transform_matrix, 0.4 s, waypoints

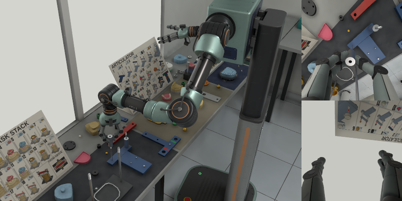R 474 -244 1135, 97 4 -25, -7 99 -12, 126, tips 0 -75 146, 12 74 147, -12 74 147. L 416 487 961, 4 2 -100, -82 -57 -4, 9, tips 0 13 145, 12 -14 146, -12 -12 146. Base. Camera -234 1464 2019, 34 -73 -59, -91 -42 0
right matrix: -0.239 -0.069 0.969 0.474 -0.135 0.990 0.037 -0.244 -0.962 -0.122 -0.246 1.135; gripper: 0.126; thumb: 0.000 -0.075 0.146; index: 0.012 0.074 0.147; middle: -0.012 0.074 0.147
left matrix: 0.573 -0.819 0.036 0.416 -0.820 -0.572 0.021 0.487 0.003 -0.041 -0.999 0.961; gripper: 0.009; thumb: 0.000 0.013 0.145; index: 0.012 -0.014 0.146; middle: -0.012 -0.012 0.146
base: 0.000 0.000 0.000

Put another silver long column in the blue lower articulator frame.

right matrix: -0.249 -0.067 0.966 0.474 -0.131 0.991 0.036 -0.244 -0.960 -0.118 -0.255 1.134
left matrix: 0.573 -0.819 0.035 0.416 -0.820 -0.572 0.020 0.486 0.004 -0.040 -0.999 0.953; gripper: 0.000; thumb: 0.000 -0.005 0.137; index: 0.012 0.003 0.138; middle: -0.012 0.004 0.139
